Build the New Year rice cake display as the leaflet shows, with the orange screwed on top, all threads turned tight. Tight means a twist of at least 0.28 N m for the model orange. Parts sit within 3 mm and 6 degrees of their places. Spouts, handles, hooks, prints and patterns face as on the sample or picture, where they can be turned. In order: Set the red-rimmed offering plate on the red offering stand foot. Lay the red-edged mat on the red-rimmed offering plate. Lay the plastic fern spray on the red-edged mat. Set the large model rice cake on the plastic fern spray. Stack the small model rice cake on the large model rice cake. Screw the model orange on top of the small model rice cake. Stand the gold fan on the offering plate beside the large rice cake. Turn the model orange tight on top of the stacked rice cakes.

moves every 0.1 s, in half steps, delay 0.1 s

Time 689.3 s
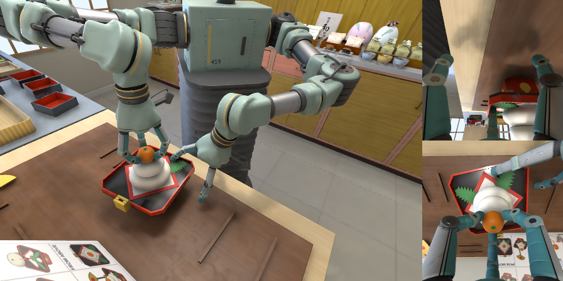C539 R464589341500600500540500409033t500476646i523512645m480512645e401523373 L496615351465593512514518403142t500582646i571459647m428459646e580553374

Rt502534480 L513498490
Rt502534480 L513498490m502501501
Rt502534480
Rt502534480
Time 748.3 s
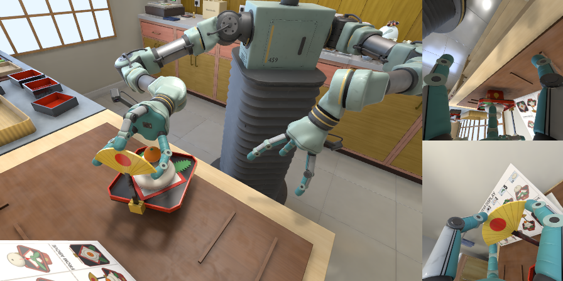C539 R462568318477501403498600501088t500481647i559535646m441535646e434571432 L548599345462593499547519414142t500582646i571459647m429459646e635541376

R502512503
R501510502
R501510502
R501510502
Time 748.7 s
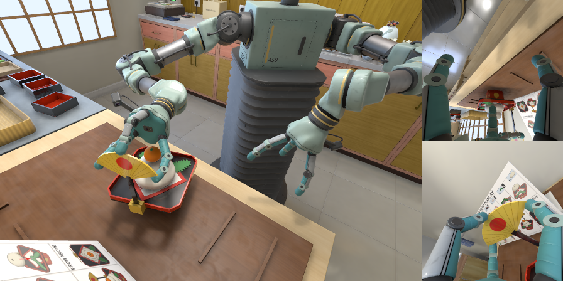C539 R462570318477501403498600501088t500481647i559535646m441535646e434572432 L548599345462593499547519414142t500582646i571459647m429459646e635541376

R502508503
hold
hold
hold
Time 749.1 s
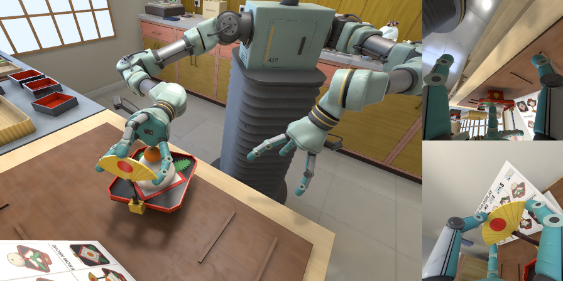C539 R462572318477501403498600501088t500481647i559535646m441535646e435573432 L548599345462593500547519414142t500582646i571459647m429459646e635541376

hold
Rt500501500i498496501m503496501
Rt500499500i500500501m500500501
Rt500499500i501501500m499501500
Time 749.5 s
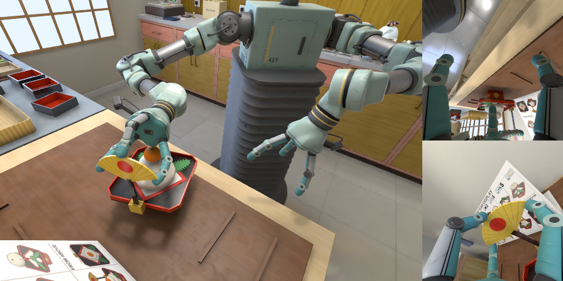C539 R462572318477501403498600501089t500480648i559535646m441535646e435573432 L548599345462593500547519414142t500582646i571459647m429459646e635541376

Rt500498499i502502500m497502500
Rt500497500i504502500m496502500
Rt500489500i507503500m493503500
Rt500474499i513506498m488506498
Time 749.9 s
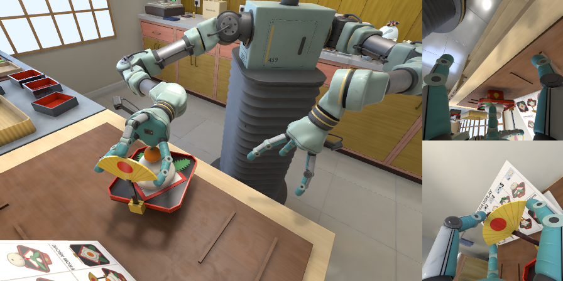C539 R462572318477501403498600501097t500477647i562538647m437538646e435573432 L548599345462593499547519414142t500582646i571459647m429459646e635541376

Rt500460499i518509493m483509493
Rt500455499i520511488m480511488
Rt500469499i513507491m487507491
Rt500485499i505502496m495502496
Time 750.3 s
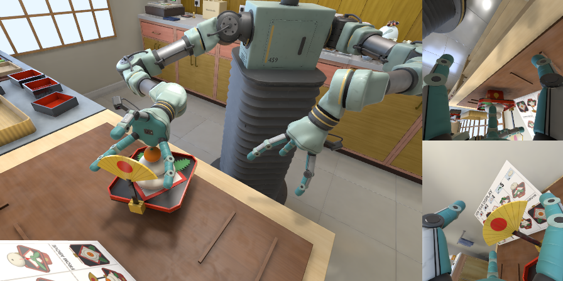C539 R462572318477501403498600501142t500431648i582548639m418548639e435573432 L548599345462593500547519414142t500582646i571459647m429459646e635541376

Rt500497499i498498501m502499501
Ri495497504m504497504
Ri494497505m505497505
Ri494497505m506496505
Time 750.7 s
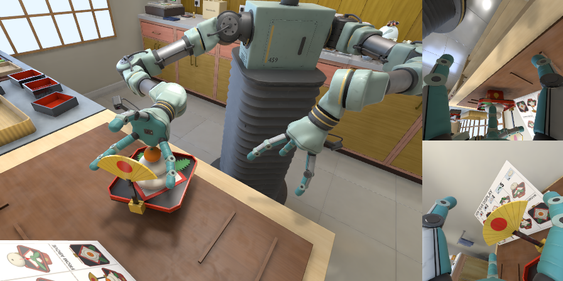C539 R462572318477501403498600501142t500423646i582547639m418548639e435573432 L548599345462593499547519414142t500582646i571459647m429459646e635541376

Ri494496505m507496505
Ri494496504m507496504
Ri494496504m506496504
Ri493496503m506496503
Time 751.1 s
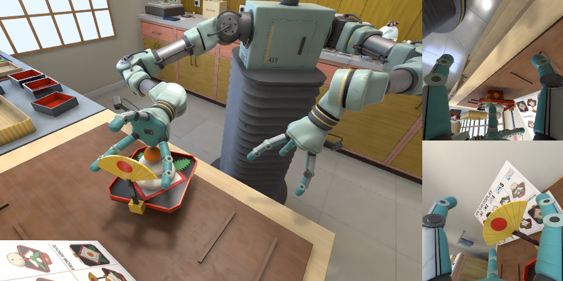C539 R462572318477501403498600501142t500424646i575543644m425543644e435573432 L548599345462593499547519414142t500582646i571459647m429459646e635541376

Ri493496502m506496502
Ri494497501m506497501
hold
hold
hold
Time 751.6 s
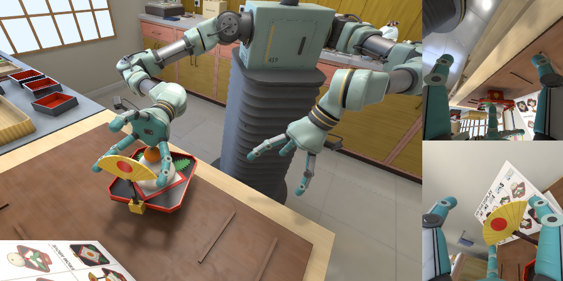C539 R462572318477501403498600501137t500424646i566538647m434538647e435573432 L548599345462593499547519414142t500582646i571459647m429459646e635541376

hold
R502496503
R504496509
R505496518
R507494526
R509494532
R511486536
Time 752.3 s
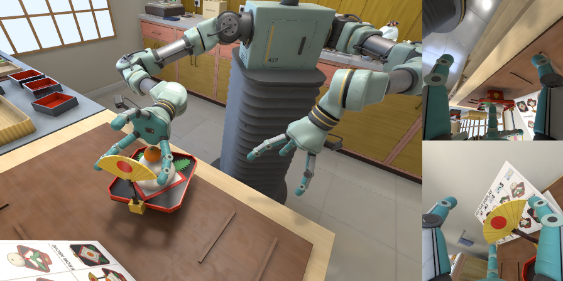C539 R463572320477501403498600501137t500424646i566538647m434538647e434573433 L548599345462593500547519414142t500582646i571459647m429459646e635541376

R511472538
R511454543
R512434545
R512422545
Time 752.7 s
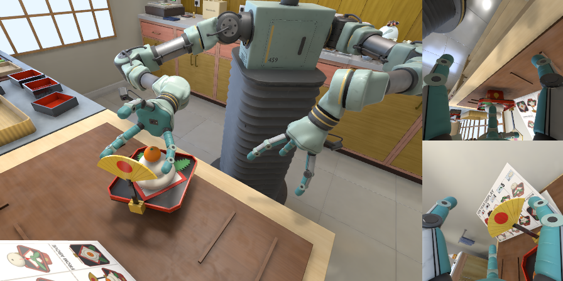C539 R464569326477501403499600501137t500424646i566538647m434538647e432569436 L548599345462593500547519414142t500582646i571459647m429459646e635541376

R512414545
R510420541
R508432535
R507452526
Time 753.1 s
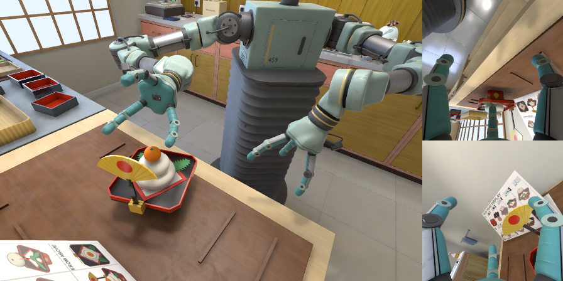C539 R466556332477501403498600501137t500424646i566538647m434538647e429560438 L548599345462593500547519414142t500582646i571459647m429459646e635541376

hold
hold
R502494503
hold
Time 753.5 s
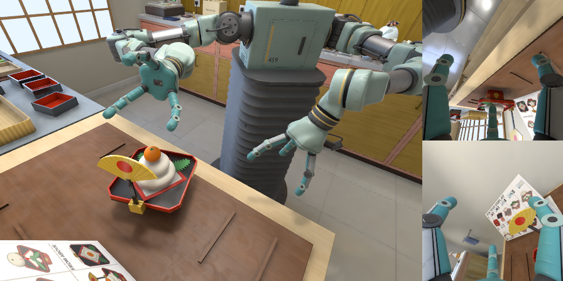C539 R467551335477501403498600501137t500424646i566538647m434538647e428555439 L548599345462593499547519414142t500582646i571459647m429459646e634541376

hold
R506500498502500492500t500508500i493496500m507496500 L501496502498506501500t500491501i492504500m508504501
R508504495504500483500t500512500i490494500m510494500 L503496501496512500500t500487501i489506500m511506501
R516510487507502467500i491494499m510494499 L503494501491522501500m510506500
R522514483510504453500t500507500i491495499m509495499 L503494501488530500500t500492499i492505499m508505499
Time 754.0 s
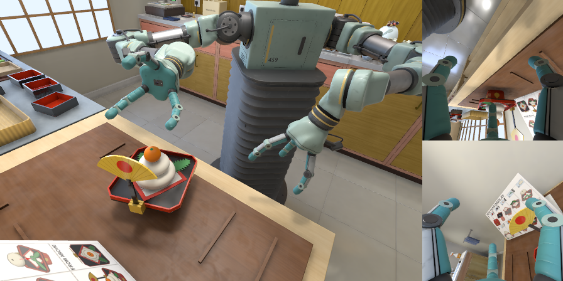C539 R467551335477502403502600502123t500431646i560535647m440535647e428557438 L548599345462592500545518413132t500574647i564463647m436463647e634541376

R529520479515506438500t500505500i490494500m510494500 L503494501485540503500t500495499i491505499m508505499
R535526477517510427500t500504500i489494500m511494500 L504494500483548504500t500495500i491505500m509505500
R539530480520514420500t500506500i489494500m511493500 L502492499481552503500t500494500i490506500m510506500
R541530483521518418500t500507500i489494500m511494500 L502492499479554504500t500493500i489506500m510506500
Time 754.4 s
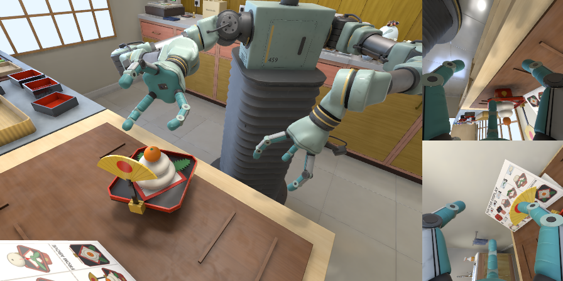C539 R470555331477516404532594508100t500439646i549528647m452528646e433566430 L549598344461592501527512404109t500565647i553469646m447469647e635540376

R543528489521522418500t500509500i489494500m511494500 L500492500479554504500t500492500i490506500m510506500
R543528493522526419500t500509500i490494500m510494500 L500494500479556504500t500492500i496502500m504502500
R544528498523532421500t500509500i491495500m509495500 L498494501479556504500t500492500i496503500m504502500
R543528501524536423500t500511500i496498500m504498500 L497494502479556504500t500492500i497502500m503502500
